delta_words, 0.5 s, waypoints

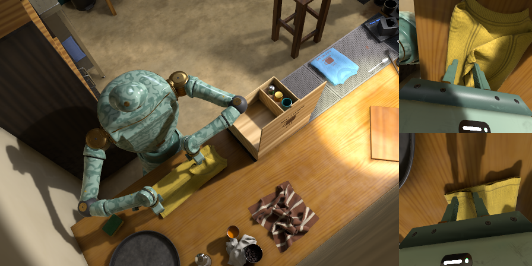R -447 1617 395, 1 100 0, -59 0 81, 35. L -253 1615 638, 0 100 0, 59 0 -81, 35. Base. Camera 1650, -13 89 44, 99 15 0

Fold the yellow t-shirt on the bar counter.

R up 25 tipright 1 L up 25 tipaway 0 B500500500
